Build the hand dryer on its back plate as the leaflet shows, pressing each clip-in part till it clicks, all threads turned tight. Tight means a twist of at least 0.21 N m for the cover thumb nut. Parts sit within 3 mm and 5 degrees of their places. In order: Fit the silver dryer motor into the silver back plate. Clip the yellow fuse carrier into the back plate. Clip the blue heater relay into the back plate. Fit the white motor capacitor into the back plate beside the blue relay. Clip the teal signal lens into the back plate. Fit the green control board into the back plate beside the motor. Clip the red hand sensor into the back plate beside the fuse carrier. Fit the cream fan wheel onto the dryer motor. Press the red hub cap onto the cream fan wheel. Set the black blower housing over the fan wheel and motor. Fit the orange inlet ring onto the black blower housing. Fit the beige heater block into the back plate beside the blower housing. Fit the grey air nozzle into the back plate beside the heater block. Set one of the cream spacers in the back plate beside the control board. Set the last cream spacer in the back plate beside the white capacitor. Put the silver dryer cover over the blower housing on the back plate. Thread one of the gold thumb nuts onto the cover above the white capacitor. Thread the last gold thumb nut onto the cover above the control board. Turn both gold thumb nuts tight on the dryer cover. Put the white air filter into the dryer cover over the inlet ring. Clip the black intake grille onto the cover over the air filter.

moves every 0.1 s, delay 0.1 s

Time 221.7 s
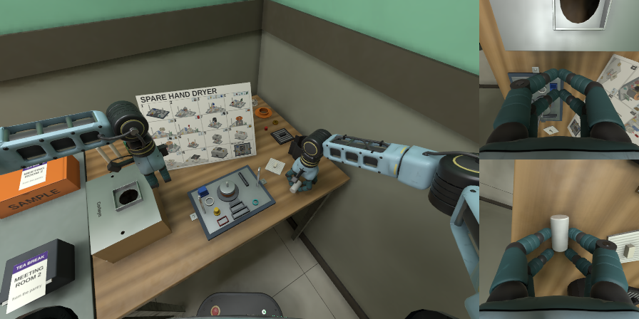C551 R552655349500600500425500566021t519482632i519519632m481514631r481485631e591567291 L436619331500600500451501587000t519505630i519492631m481494630r481507630e381550279

Rt500508497i500490496m500495497r500506497
Rt500513496i500482493m500488494r500513494
Rt500516494i500477491m500483492r500517492
Rm500487494r500513494
Rt500514495i500477491m500491496r500509496
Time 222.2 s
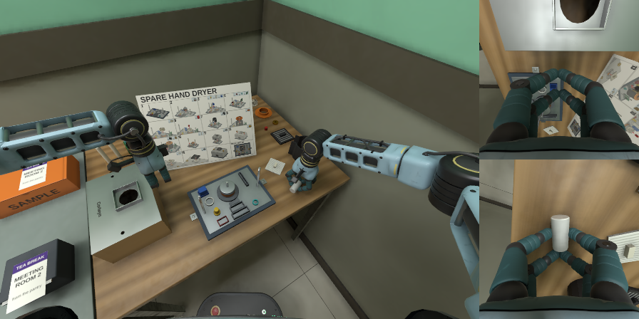C551 R552655349500600500425500566019t519485631i519520631m481506628r481494628e591567291 L436619331500600500451501587000t519505630i519492631m481494630r481507630e381550278

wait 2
R500486499502498498500
R501474498504496495500
R502468495512492490500
R505470492519487485500e517478492
R506475489528481481500e520480488
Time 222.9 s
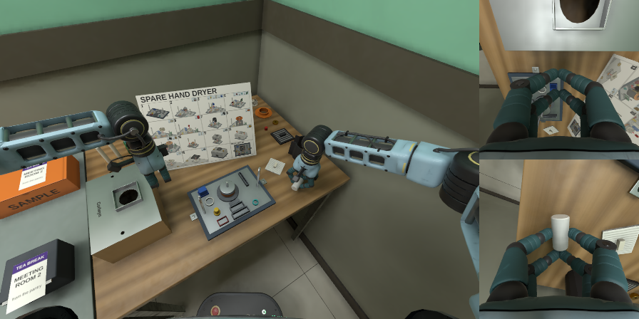C551 R553647348508599510420500560018t519485631i519519631m481506628r481494628e595562289 L436619330500600499451501587000t519505630i519492631m481494630r481507630e381550278

R507478487534477479500e521485485
R508480486539475480500e524491480
R508481486541474482500e525499476
R508481486543474485500
R507481486545474488500e527517464
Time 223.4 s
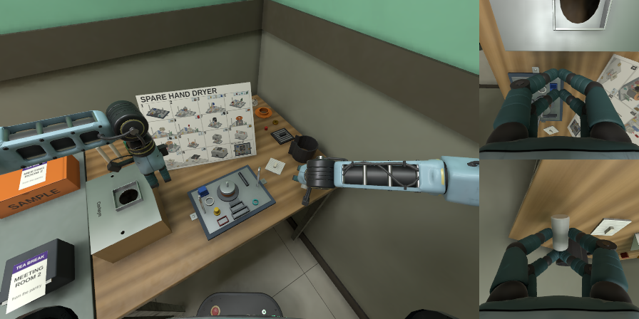C551 R557638345521576562405501531018t519485631i519519631m481506628r481494628e605558281 L436619331501600500451501587000t519505630i519492631m481494630r481507630e381550279

R508481486546474492500e528523456
R509481487547474494500e526526452
R510482487545475497500e520522457
R510484488542477499500e514520464
R508488489534480500500
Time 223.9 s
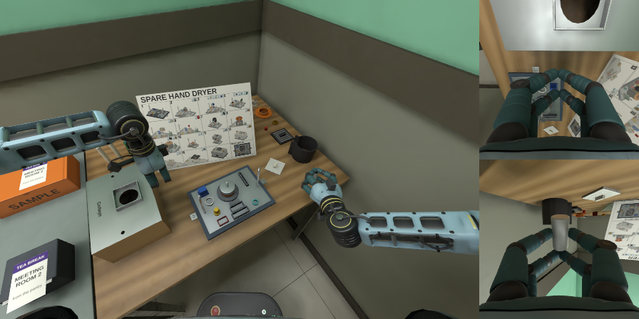C550 R560630342498524597400499498018t519485631i519519631m481506628r481494628e614567265 L436619331500600500451501587000t519505630i519492631m481494630r481507630e381550279

R506492491526484501500
R504496494516490500500
hold
hold
hold
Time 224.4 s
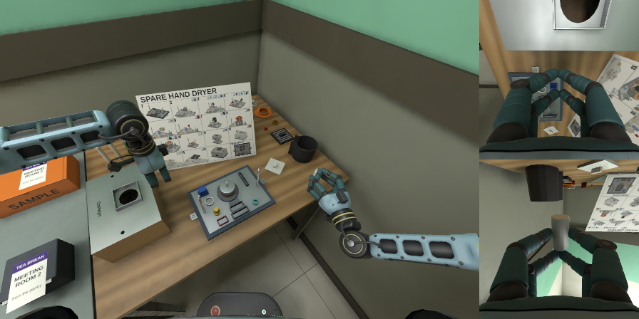C551 R561627340483501599401500483018t519485631i519519631m481506628r481494628e615569261 L436619331500600500451501587000t519505630i519492631m481494630r481507630e381550279

hold
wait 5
R499509499500500501500
R499519499
R499527499
R500530500
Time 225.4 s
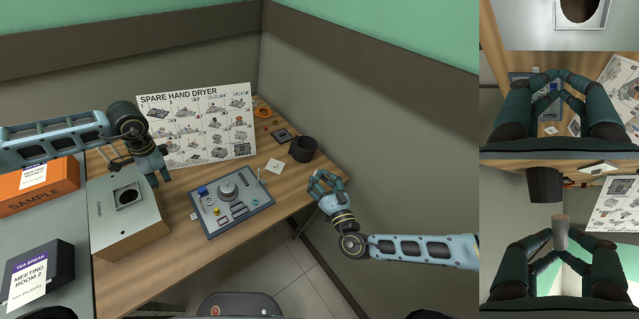C551 R561630340483500599401500483018t519485631i519519631m481506628r481494628e613572264 L436619331500600500451501587000t519505630i519492631m481494630r481507630e381550279

R500531499
R500532499
R499530499
R499527499
R500518499
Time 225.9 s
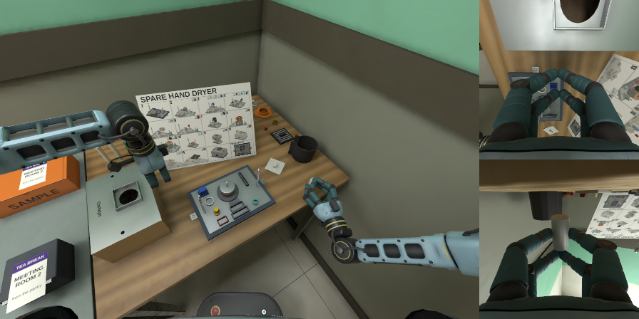C551 R561643340483500599401500483018t519485631i519519631m481506628r481494628e607580267 L436619331500600500451501587000t519505630i519492631m481494630r481507630e381550279

hold
R500503499
hold
hold
hold
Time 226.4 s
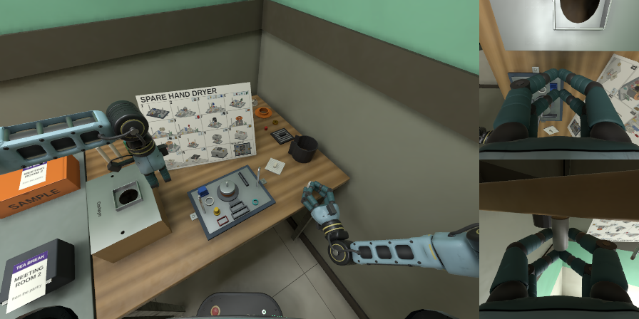C551 R561647340484500599401500484018t519485631i519519631m481506628r481494628e606582268 L436619331500600500451501587000t519505630i519492631m481494630r481507630e381550279

R500501499
R500503499e496501505
R500505499
R500506499
R500506499
R500504499
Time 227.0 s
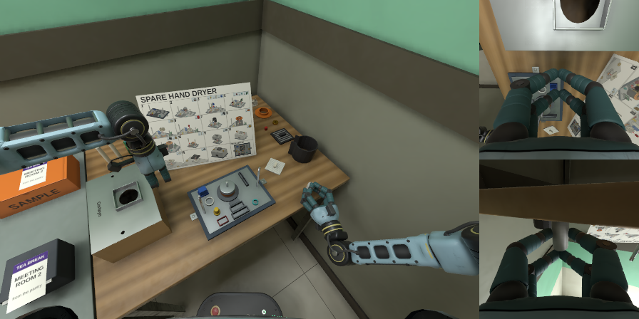C551 R561649340484500599401500484018t519485631i519519631m481506628r481494628e605583269 L436619331500600500451501587000t519505630i519492631m481494630r481507630e381550279

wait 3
Rt500509497i500483494m500494497r500506497
Rt500503499i500495499m500498499r500502499
Rt500499500i500501500m500501500r500499500
Rt500497500i500503500m500503500r500497500
Rt500495500i500505500m500507501r500493501
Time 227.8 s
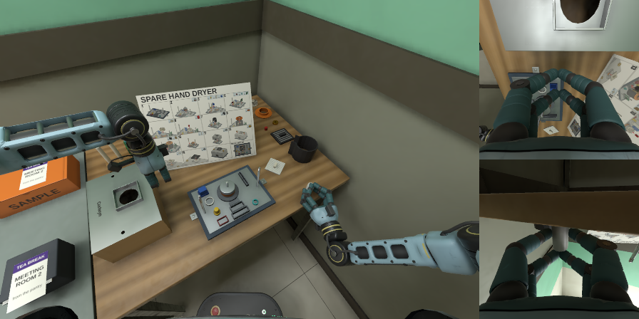C550 R561649340484500599401500484023t518482631i519521632m481508628r481492628e605583269 L436619331500600500451501587000t519505630i519492631m481494630r481507630e381550279

Rt500489499i500511499m500515502r500485502
Rt500491500i500508500m500516503r500484503
Rt500495500i500502500m500513502r500487502 Lr500496498
Ri500498500
Rm500504501
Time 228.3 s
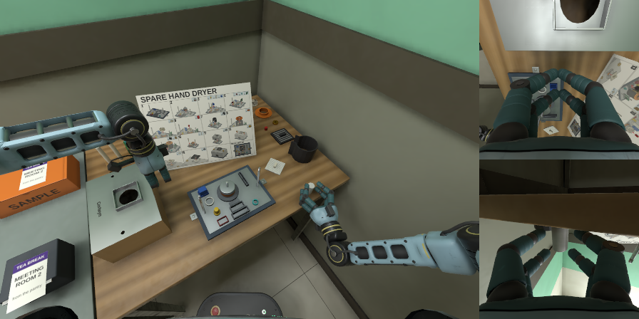C551 R561649340484500599401500484039t518473631i519528631m481524631r481476631e604583269 L436619331500600500451501587000t519505630i519492631m481494630r481507630e381550279

Rr500498501
hold
Rm500501500r500499500
R500499499
R500498497
R502497488
R503495479
R504486476
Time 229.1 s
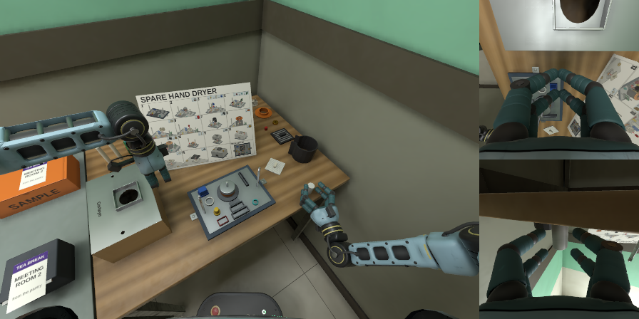C551 R561649337484501599401500484038t518473631i519527631m481527631r481474631e606582268 L436619331500600500451501587000t519505630i519492631m481494630r481507630e381550279

R503475480
R503465487e521480480
R501460493
R501458497
R500457499
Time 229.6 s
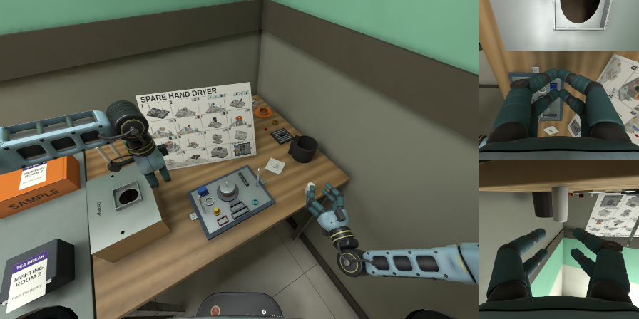C551 R562636332484501599401500484038t518473631i519527631m481527631r481474631e613574260 L436619331500600500451501587000t519505630i519492631m481494630r481507630e381550279

R500461499
R499466499 Lm500503498
R500477499
Lr500497499
Lm500503499
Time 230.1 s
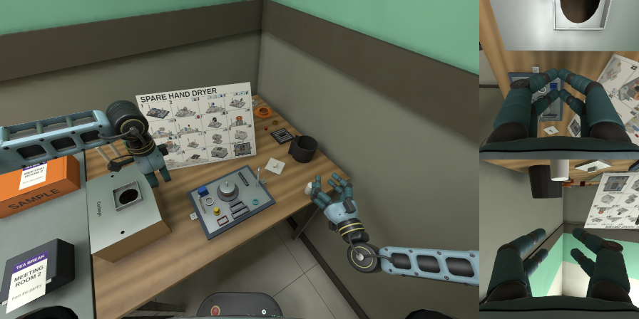C550 R562624332484501599401500484038t518473631i519527631m481527631r481474631e618568255 L436619331500600500451501587000t519505630i519492631m481493630r481506630e381550279

hold
hold
R499503503490499498500t500495500i500505500m500505500r500494500 L489490499
R499506507478499496500 L477480498
R498509511466499493500r500495500 L465470498
R497510512458498492500 L459466497
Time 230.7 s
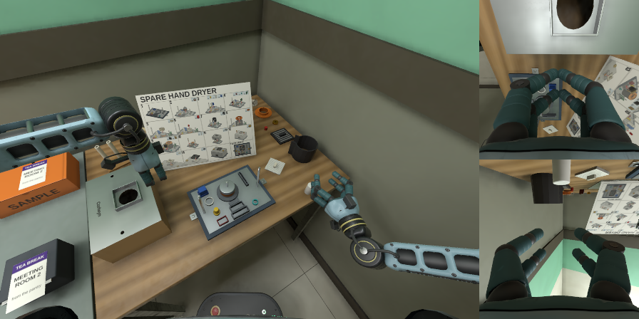C551 R562627334484519597401501484046t518469631i519531631m481531631r481469631e619564252 L430614331501600500451501587000t519505630i519492631m481493630r481507630e378549275

R495510513454497492500 L462469498
R493509514454496493500m500501500 L469474499
R493510515454496493500e493482532 L478481499500500501500
R493512515453496492500e485479550 L487488499
R494513516450496490500
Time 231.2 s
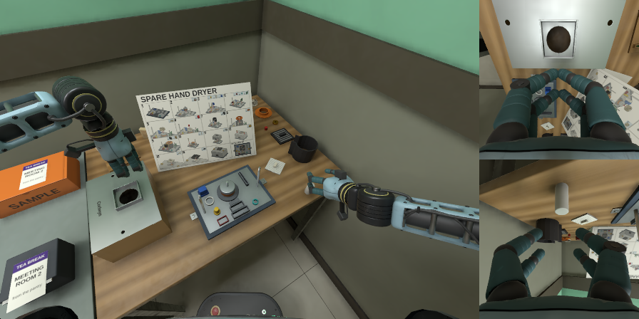C550 R561633341487573567402501480047t518468631i519532631m481532631r481468631e619557258 L419604331500600500451500587000t519505630i519492631m481493630r481507630e374547268

R494513516448497489500
R493513516449497489500
R492510513456497490500
R493508510465498492500
R494504504478498495500
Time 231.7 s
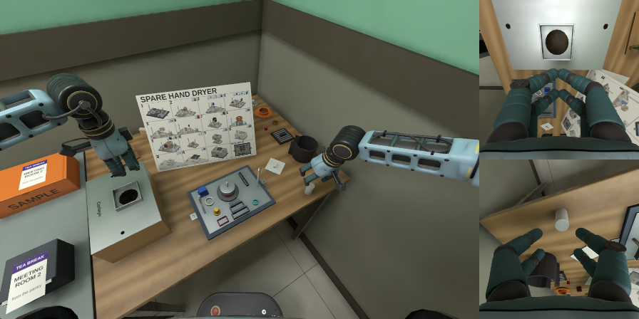C551 R560639346498599511403501475047t518468631i519532631m481532631r481468631e603551284 L418604330500600500451500587000t519505630i519492631m481493630r481507630e374547267

R497502501488499498500
hold
Lm500504498
hold
Lm500504499r500496499
